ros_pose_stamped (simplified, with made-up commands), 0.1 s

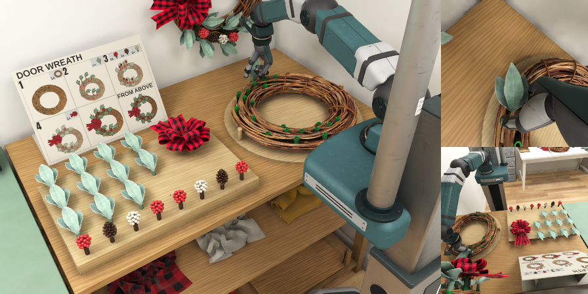R 735 -105 52, 10 59 -80, -14 -79 -60, 5, tips 22 36 125, 17 70 108, 6 43 74. Base. Camera -434 761 940, 65 -41 -64, -55 -83 -3
pose: {position: {x: 0.7353, y: -0.1053, z: 0.0522}, orientation: {x: -0.945, y: 0.081, z: -0.028, w: 0.316}}
gripper: {position: 0.0053}
thumb: {thumb_x: 0.0219, thumb_y: 0.0363, thumb_z: 0.1249}
index: {index_x: 0.0171, index_y: 0.0697, index_z: 0.1077}
middle: {middle_x: 0.0060, middle_y: 0.0435, middle_z: 0.0742}
base: {forward: 0.0000, left: 0.0000, turn_left: 0.000}

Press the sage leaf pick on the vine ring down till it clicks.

pose: {position: {x: 0.7283, y: -0.1055, z: 0.0561}, orientation: {x: -0.945, y: 0.081, z: -0.028, w: 0.316}}
gripper: {position: 0.0030}
thumb: {thumb_x: 0.0179, thumb_y: 0.0393, thumb_z: 0.1249}
index: {index_x: 0.0171, index_y: 0.0695, index_z: 0.1077}
middle: {middle_x: 0.0060, middle_y: 0.0435, middle_z: 0.0748}
base: {forward: 0.0000, left: 0.0000, turn_left: 0.001}
